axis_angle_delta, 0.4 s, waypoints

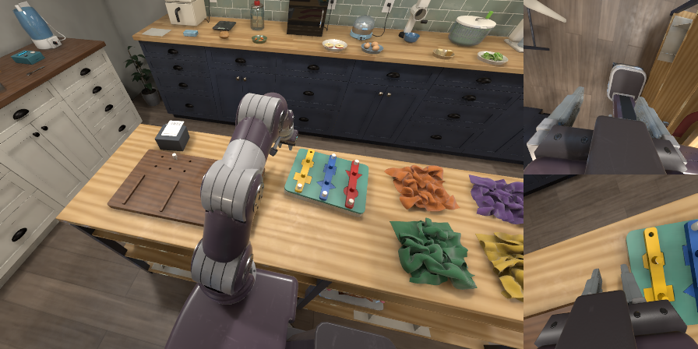R -8 -747 121, -7 -43 -90, -99 15 1, 36. L 316 231 187, 0 0 -100, 0 -100 0, 94. Base. Head -78 51. Camera -45 -76 752, 13 -61 -78, -98 -21 0

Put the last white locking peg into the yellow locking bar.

right position: 15.1 2.9 -0.1; rotation: 0.15 -0.03 0.99 12.7
left position: 0.0 0.0 0.0
base: 0.0 0.0 0.0
